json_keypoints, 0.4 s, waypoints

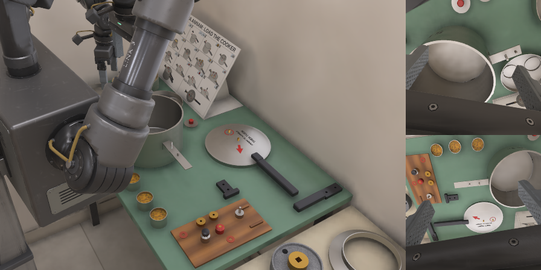R 319 23 453, 0 0 -100, 0 100 0, 110. L 382 282 262, 0 0 -100, 69 72 -1, 110. Base. Camera -164 -828 988, 51 59 -62, 78 -63 3
{"right": {"points": [319.1, 23.3, 572.6, 318.6, -41.7, 452.6, 318.8, 88.3, 452.6]}, "left": {"points": [382.1, 282.5, 381.8, 426.3, 329.2, 261.4, 336.8, 235.0, 262.1]}, "base": [0.0, 0.0, 0.000]}

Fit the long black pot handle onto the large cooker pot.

{"right": {"points": [316.2, 22.6, 573.7, 316.1, -42.4, 453.7, 316.2, 87.6, 453.7]}, "left": {"points": [380.8, 283.3, 381.9, 424.4, 328.9, 260.9, 335.1, 234.4, 263.0]}, "base": [44.6, 1.8, 0.087]}
